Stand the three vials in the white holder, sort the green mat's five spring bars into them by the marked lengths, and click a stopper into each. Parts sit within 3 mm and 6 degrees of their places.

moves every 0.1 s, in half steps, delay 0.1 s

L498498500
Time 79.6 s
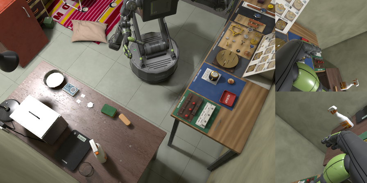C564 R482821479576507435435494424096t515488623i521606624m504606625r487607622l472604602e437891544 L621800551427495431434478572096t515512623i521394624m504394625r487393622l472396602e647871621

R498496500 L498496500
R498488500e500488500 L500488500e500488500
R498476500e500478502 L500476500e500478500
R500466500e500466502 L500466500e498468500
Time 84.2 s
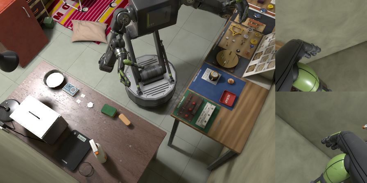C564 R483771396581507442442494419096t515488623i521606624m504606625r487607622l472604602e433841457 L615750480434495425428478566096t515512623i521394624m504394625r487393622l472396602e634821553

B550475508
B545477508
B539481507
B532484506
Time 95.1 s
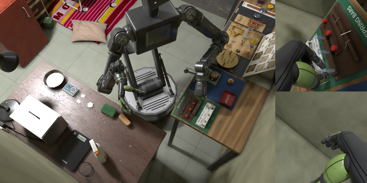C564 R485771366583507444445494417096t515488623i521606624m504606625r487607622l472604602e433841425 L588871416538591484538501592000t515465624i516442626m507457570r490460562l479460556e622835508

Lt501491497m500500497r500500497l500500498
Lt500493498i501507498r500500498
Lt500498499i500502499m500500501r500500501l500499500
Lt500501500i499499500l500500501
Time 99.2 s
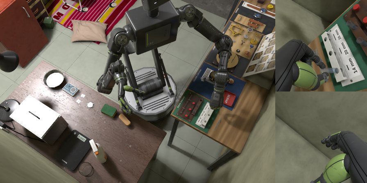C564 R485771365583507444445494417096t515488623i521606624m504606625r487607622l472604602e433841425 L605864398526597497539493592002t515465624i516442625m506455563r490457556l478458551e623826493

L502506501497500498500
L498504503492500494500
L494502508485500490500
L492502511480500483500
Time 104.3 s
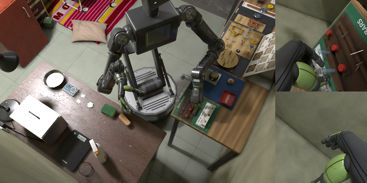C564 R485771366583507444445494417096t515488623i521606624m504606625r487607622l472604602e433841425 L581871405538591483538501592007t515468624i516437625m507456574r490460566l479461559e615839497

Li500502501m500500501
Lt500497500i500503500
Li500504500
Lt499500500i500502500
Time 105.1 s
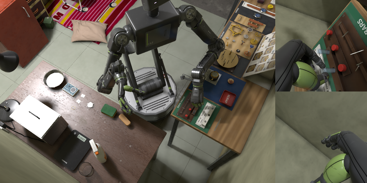C564 R485771366583507444445494417096t515488623i521606624m504606625r487607622l472604602e433841425 L581871405538591483538501592001t515465624i516441625m506456573r490460564l479461558e615839497

Lm500500497r500500497l501500498
Lm500500497l500500498
L500494503m500500497r500500497l500500498e505492496
L502474501m500500497r500500497l500500498
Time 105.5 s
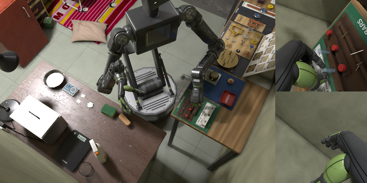C564 R485771366583507444445494417096t515488623i521606624m504606625r487607622l472604602e433841425 L581871405538591484538501593001t515464624i516441625m507456569r490460560l479461555e615839497

L509454494502500501500
L532454476510500507500m500500497r500499497l500499498
L557468457518500513500
L573480444520500517500m500500497
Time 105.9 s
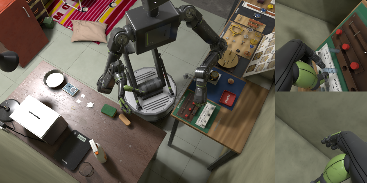C564 R485771366583507444445494417096t515488623i521606624m504606625r487607622l472604602e433841425 L586863402535593488538498592001t515464624i516441625m507456566r491459558l479460553e617835493

L573490444519502515500m500499498r499499499l500499499
L557502460514502512500
L537510475507500507500
L519508491m500500499r500498499l500499499
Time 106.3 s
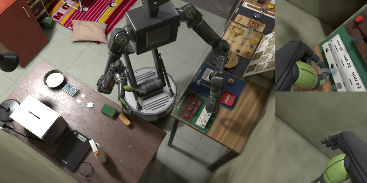C564 R485771365583507444445494417096t515488623i521606624m504606625r487607622l472604602e433841425 L600863391525597500540490591001t515464624i516441625m507455563r490458556l478459552e618827484

hold
L500498503
hold
L498498499
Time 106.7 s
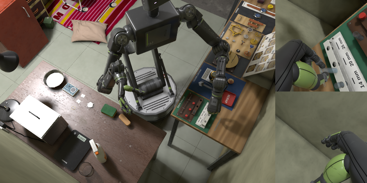C564 R485771366583507444445494417096t515488623i521606624m504606625r487607622l472604602e433841425 L600863391525597500539490591001t515464624i516441625m507455563r490457556l478458551e617827484

L492498490497498500500
L485498482494498501500
L488500486
L495500494
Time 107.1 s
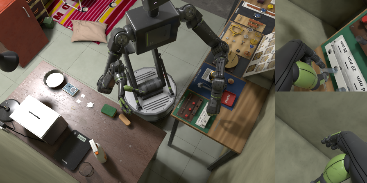C564 R485771365583507444445494417096t515488623i521606624m504606625r487607622l472604602e433841425 L598864387524597498539492592001t515464624i516441625m507455563r490457556l478458551e616828482

L501502498
L503504500498500499500
L502506501497500498500
L499504502493500495500
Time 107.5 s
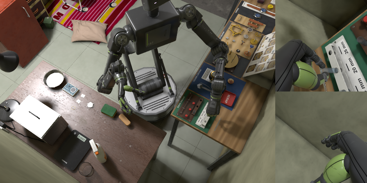C564 R485771366583507444445494417096t515488623i521606624m504606625r487607622l472604602e433841425 L599865387525597497539493592001t515464624i516441625m507455563r490457556l478458551e615828482

L495502507486500488500
L494502513478500482500
L492502514479500485500
L492502511484500489500
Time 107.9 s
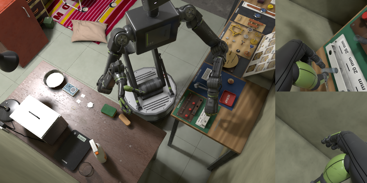C564 R485771366583507444445494417096t515488623i521606624m504606625r487607622l472604602e433841425 L598866388535593485538501593001t515464624i516441625m507455563r490457556l478458551e616832487

L495500507490500493500
hold
hold
hold
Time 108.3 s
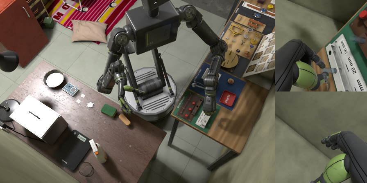C564 R485771365583507444445494417096t515488623i521606624m504606625r487607622l472604602e433841425 L597866388537591481538503592001t515464624i516441625m507455563r490457556l478458551e616833489

L500508503
L500518503
L500520503501500498500
L502514501
hold
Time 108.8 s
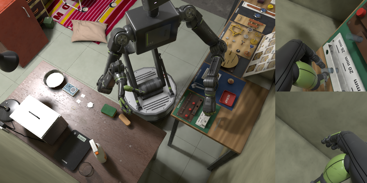C564 R485771366583507444445494417096t515488623i521606624m504606625r487607622l472604602e433841425 L598869388538591482538503592001t515464624i516441625m507455563r490457556l478458551e616834489

L500500503
hold
hold
hold
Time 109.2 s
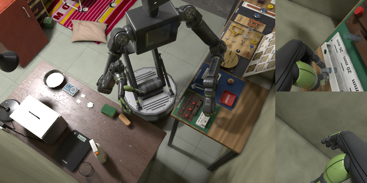C564 R485771366583507444445494417096t515488623i521606624m504606625r487607622l472604602e433841425 L598870388538591482538503592001t515464624i516441625m507455563r490457556l478458551e616834489

L499500502t501495498i501506498
Lt500498500i500502500
Lt500501500i500499500
L502498501t500503500i500497500
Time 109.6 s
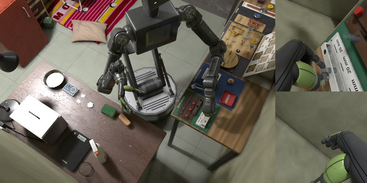C564 R485771366583507444445494417096t515488623i521606624m504606625r487607622l472604602e433841425 L597871388538591482538503592002t515465624i516440626m507455563r490457556l478458551e615834489

Lt500505500i500495500
hold
Lm500501503r500502502l500501502
Lt500502500i499498500m500501506r500501504l500501503
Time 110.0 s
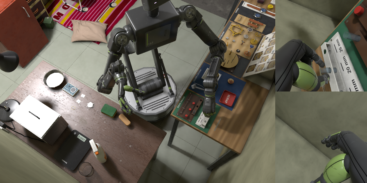C564 R485771366583507444445494417096t515488623i521606624m504606625r487607622l472604602e433841425 L598871388538591482538503592008t515469624i516436626m507455563r490457556l478458551e615834489

Lt500502500m500500507r500502507l501502506
Ll501501504
L500494503t500502501i500499500m500500502r500500504
L498478503m499500502r500500502l500500502
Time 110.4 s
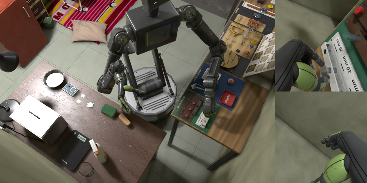C564 R485771366583507444445494417096t515488623i521606624m504606625r487607622l472604602e433841425 L598871388538591482538503592011t515471624i515434626m507456570r490459562l478460556e615834489

L489462505m499500502r500500502
L463468511t500501500
L434486517m500500502r500500502l500500501
L419498522502500501500m500500502r500501501l500500501
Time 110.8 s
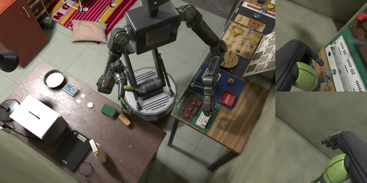C564 R485771366583507444445494417096t515488623i521606624m504606625r487607622l472604602e433841425 L592865390538591482538503592013t515473625i515433626m506456571r490459565l478460558e614835488

L416502522m500500502r500501501
L430502520m500500502
L451500514
L476500510l501501501
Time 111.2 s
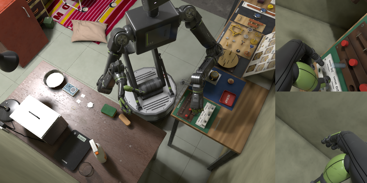C564 R485771366583507444445494417096t515488623i521606624m504606625r487607622l472604602e433841425 L576866393538591482538502592014t515473625i515433626m506456574r490460566l478460559e609839485

L494500505
hold
hold
L502508501501500498500t500496499i500504499
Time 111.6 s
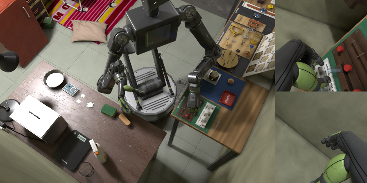C564 R485771365583507444445494417096t515488623i521606624m504606625r487607622l472604602e433841425 L574866394538591483538502592014t515473625i515433626m506456574r490460566l479461560e608839485

L502518501t501491498i501508498m500500498r500500498l500499498
L500522503t500497499i500503499m501500500r499500500l500499500e502500501
L500518503502502501500t500495499i500504499m500500498r500500499l500500499e502500501
L502510501t500495499i500504499m500500497r500500497l500500498
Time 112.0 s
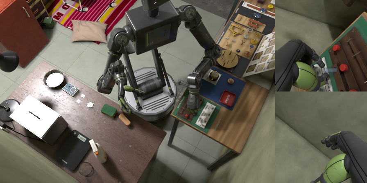C564 R485771365583507444445494417096t515488623i521606624m504606625r487607622l472604602e433841425 L575870394539591483538501592005t516468623i516438624m507456573r490460565l479460559e608839485

L500504503500500500500t500495499
Lt499505501i499496501m500500502r500500502l500500501
Lt500503501i500496501r500500503
Lt500498500i500501500m500500502r500500502l501500501
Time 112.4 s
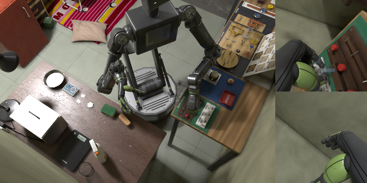C564 R485771366583507444445494417096t515488623i521606624m504606625r487607622l472604602e433841425 L575871394538591484538500592006t515468624i515437625m507457573r490460565l478461558e608840486

Lt501493498i501507498m500500497r500500497l501500497
Lr500500497l501500497
Lt499502501i499497501m500500502r500500501l500500502
Lt500499500i500499500m500500503l500500503
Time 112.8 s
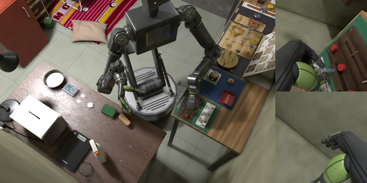C564 R485771365583507444445494417096t515488623i521606624m504606625r487607622l472604602e433841425 L575871394538591484538500592001t516465623i516440624m507456571r490460563l479461556e608840486

Lt500495499i500504499m500500499r500499499l500499500
Lt501493498r500500497l501500497
Li501505499r500500497
Lm500500497r500500497l500500498
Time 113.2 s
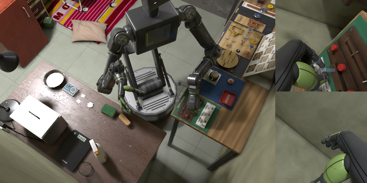C564 R485771365583507444445494417096t515488623i521606624m504606625r487607622l472604602e433841425 L575871394538591484538500592001t515464623i516440624m507456570r490460562l479460556e608840486

Li501505499m500500497r500500497l500500498
Lm500500497l500500498
Lm500500497r500499497l500499498
Lt500495499m500500497l500499498
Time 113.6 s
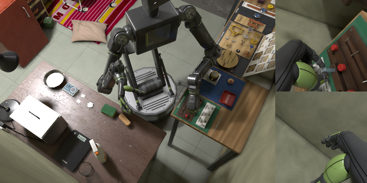C564 R485771365583507444445494417096t515488623i521606624m504606625r487607622l472604602e433841425 L575871394538591484538500592001t516464623i516440625m507456567r490460559l479460554e608840486

L500494503
L503474500i500506498m500500497r500499498l500499498
L509454494502500501500
L533454477510500507500
L559468458517500514500t501494498m500499499r499499499
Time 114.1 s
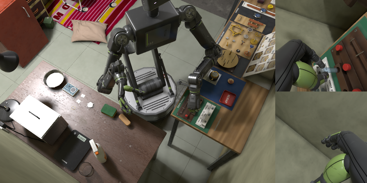C564 R485771366583507444445494417096t515488623i521606624m504606625r487607622l472604602e433841425 L576865393538591485539500592001t515464624i516440624m507456563r490459557l478458551e609836483

L573480444520500517500
L573492444519500515500
L557502460512500511500
L539510476507500507500
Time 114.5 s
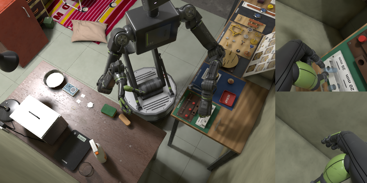C564 R485771365583507444445494417096t515488623i521606624m504606625r487607622l472604602e433841425 L589862383528596497539492592001t516464623i516440624m507455562r490458556l478458551e610829476

L519508491
L506500499
hold
L500498503
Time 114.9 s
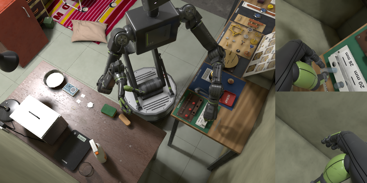C564 R485771366583507444445494417096t515488623i521606624m504606625r487607622l472604602e433841425 L594864380525597500539490591001t516464623i516440624m507455562r490458556l478458551e609827473

L499500502
L493498493496498499500
L485498482493498500500
L488498486
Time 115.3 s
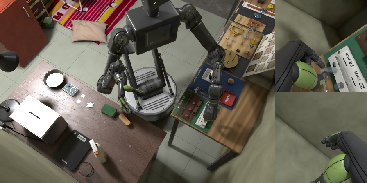C564 R485771366583507444445494417096t515488623i521606624m504606625r487607622l472604602e433841425 L593864378525597498538492592001t516464623i516440624m507455562r490458556l478458551e608827472

L496500495
L501502498498500499500
L503506500
L502506501497500498500
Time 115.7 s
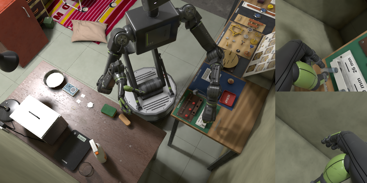C564 R485771365583507444445494417096t515488623i521606624m504606625r487607622l472604602e433841425 L591864376525597497538493592001t516464623i516440624m507455562r490458556l478458551e607828472

L499504504492500494500
L497502508484500489500
L494502513479500485500
L492502514480500483500
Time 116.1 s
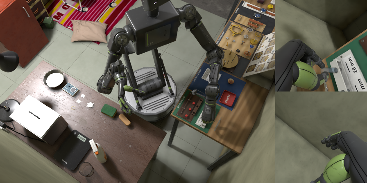C564 R485771365583507444445494417096t515488623i521606624m504606625r487607622l472604602e433841425 L591866376530595491538497592001t516464623i516440624m507455562r490458556l478458551e608830474

L494502513485500487500
L497500508490500493500
hold
hold
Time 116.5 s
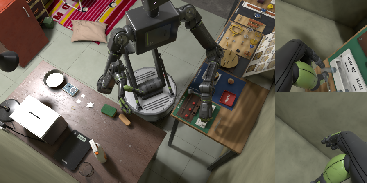C564 R485771366583507444445494417096t515488623i521606624m504606625r487607622l472604602e433841425 L591866378538590480538504592001t516464623i516440624m507455562r490458556l478458551e609834479

L500510500
L500520500503502500500
L499520502t499494499r500499500
L500512503500500500500
